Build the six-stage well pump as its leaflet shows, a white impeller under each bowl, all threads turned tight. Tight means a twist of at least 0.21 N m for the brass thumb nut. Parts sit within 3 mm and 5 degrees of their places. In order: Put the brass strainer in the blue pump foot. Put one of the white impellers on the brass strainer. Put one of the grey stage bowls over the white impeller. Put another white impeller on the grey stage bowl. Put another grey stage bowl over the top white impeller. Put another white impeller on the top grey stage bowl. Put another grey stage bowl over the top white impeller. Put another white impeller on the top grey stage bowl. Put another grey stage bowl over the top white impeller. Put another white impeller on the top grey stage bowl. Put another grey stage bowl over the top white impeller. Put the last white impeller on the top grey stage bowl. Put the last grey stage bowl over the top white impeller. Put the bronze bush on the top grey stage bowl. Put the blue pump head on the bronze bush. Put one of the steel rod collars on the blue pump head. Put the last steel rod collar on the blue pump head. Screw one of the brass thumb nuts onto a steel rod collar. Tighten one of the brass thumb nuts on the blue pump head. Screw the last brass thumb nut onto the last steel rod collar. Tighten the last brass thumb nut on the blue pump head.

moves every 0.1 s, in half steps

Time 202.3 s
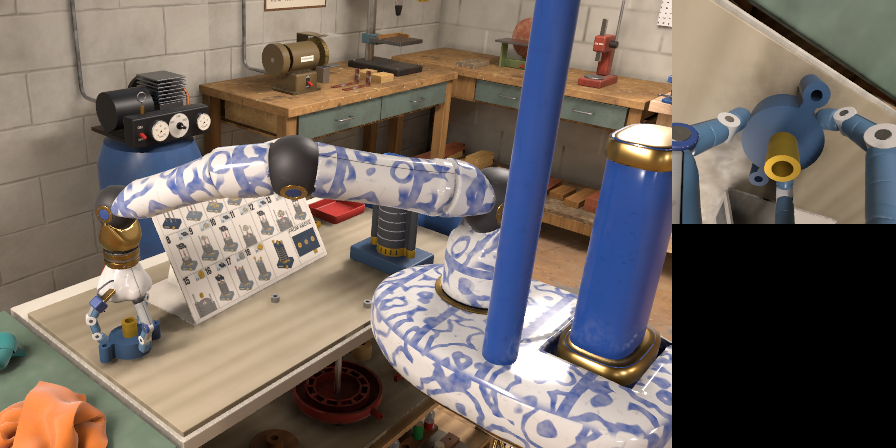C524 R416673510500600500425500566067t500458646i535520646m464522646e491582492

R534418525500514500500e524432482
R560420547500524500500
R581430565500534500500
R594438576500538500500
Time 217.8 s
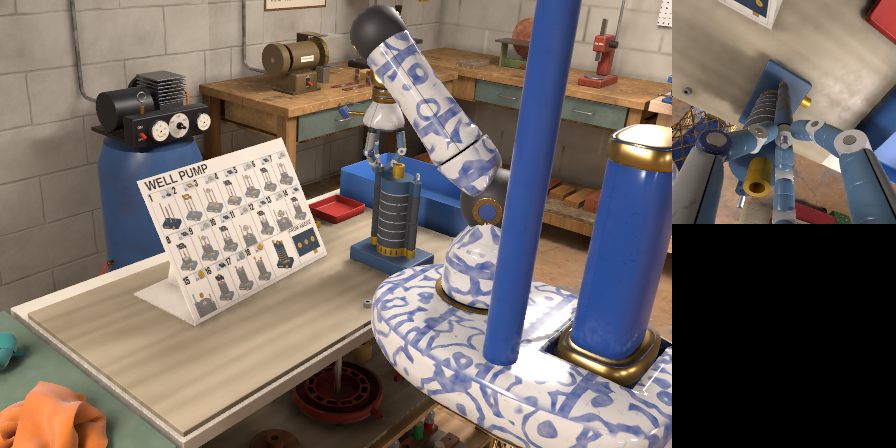C524 R533623619500600500566500575015t500485646i514507646m487508646e522540541

Rt500498500i502501500m498501500
Rt500498500
Rt500495500i504503500m496502500
Rt500495500m496502500
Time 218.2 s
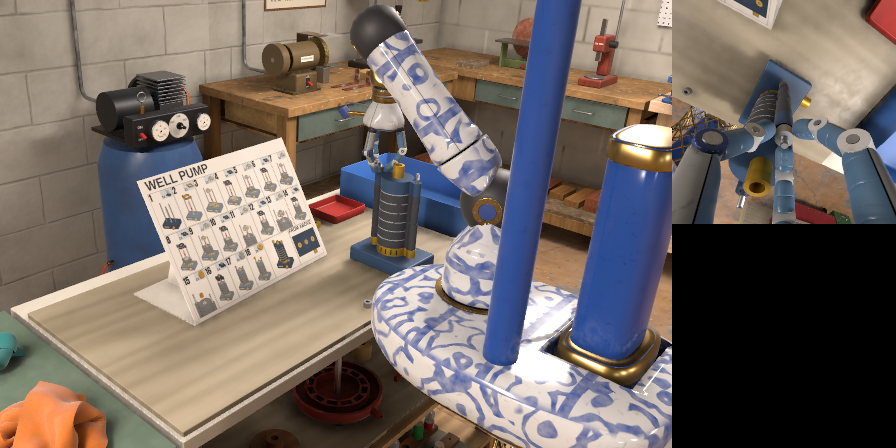C524 R533623619500600500566500575021t500481646i517509646m485509646e522540541

Rm496502500
R500498500t500498500
R500482500t500499500i501501500
R500462498
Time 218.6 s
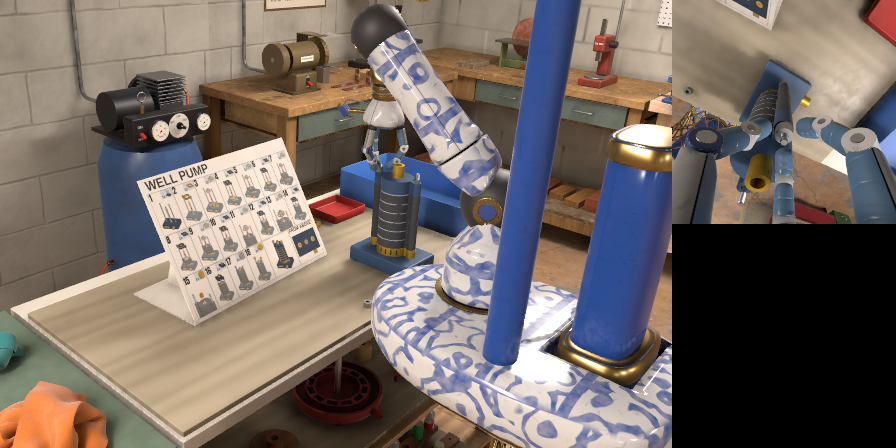C524 R532620619500600500566500575027t500478646i519511646m482511646e522539541

R500444494
R497438488e508484479
R491464469e501484468
R484504449498496498500
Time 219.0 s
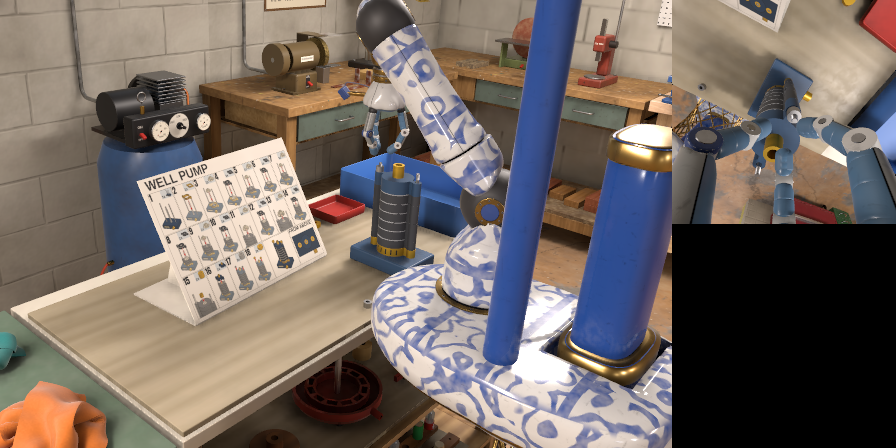C524 R531612615500600501565500576028t500478646i519511646m481511646e524536536

R476542428498494498500
R471564413500494500500
R470576403500494500500
R470580401500494500500
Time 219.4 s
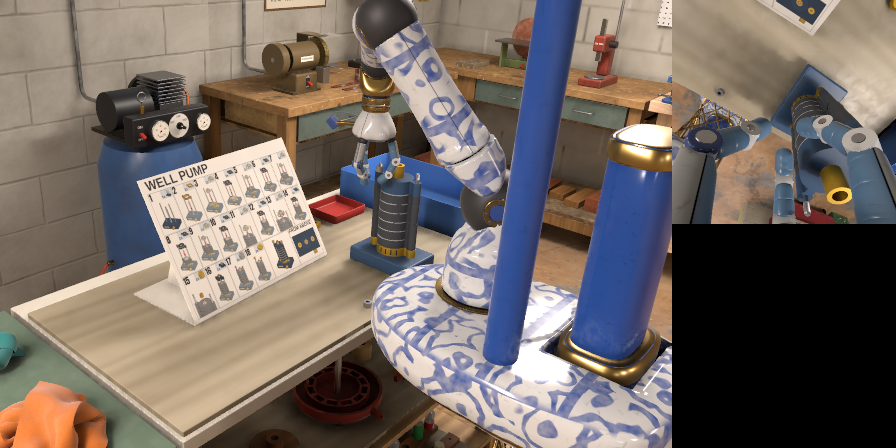C524 R526625596500600501562499579028t500478646i519511646m481511646e524532522

R468582399498494500500e491498439
R466580399498492500500
R466580399500492500500
R468580399500494500500
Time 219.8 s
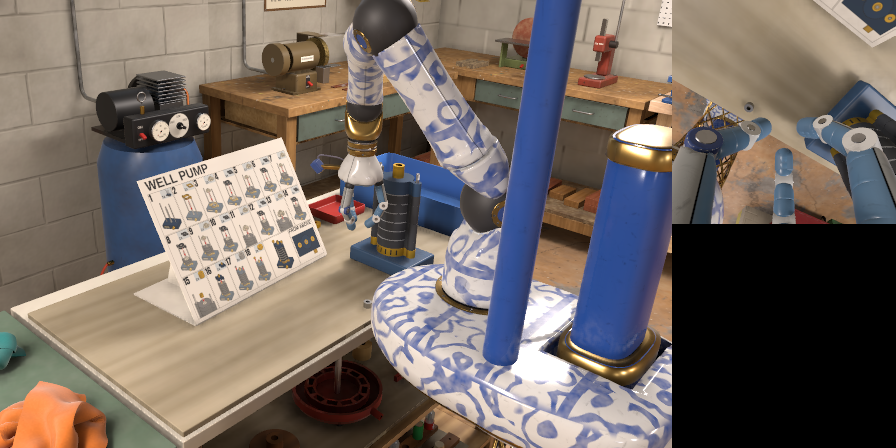C524 R519642575500600501558499582028t500478646i519511646m481511646e522532510

R472576405498494500500
R473568415498494500500
R479550436e488510477
R488532457500498502500e491506483
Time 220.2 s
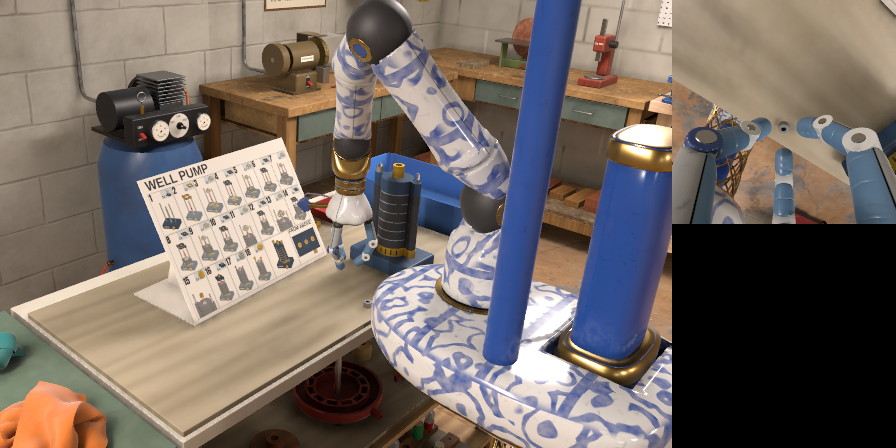C524 R514655559501600500555499583028t500478646i519511646m481511646e520534503

R494516477500498502500
hold
hold
R500500500
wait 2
